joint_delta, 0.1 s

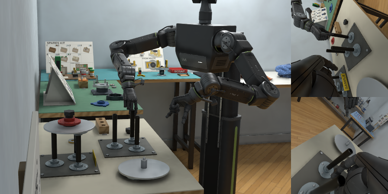R joints 71 40 -97 107 66 -40 7, 463 -38 153, 0 0 -100, 42 91 0, 2, tips 3 28 104, 23 48 106, 5 37 59, -8 35 52, -18 34 47. L joints 3 48 0 111 80 -67 -88, 481 285 202, 57 0 -82, 0 100 0, 61, tips 13 11 103, 13 -89 104, 5 -37 63, -8 -34 56, -18 -33 50. Torso joints 830. Base. Camera 1575 1510 649, -59 -78 -21, -80 60 2

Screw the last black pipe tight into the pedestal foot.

R500499500499500500500498t510507498i494493497m500500499r500500500l500500500 L500500500500500500500501t500500500i500500500m500500500r499500500l500500500 B500500500
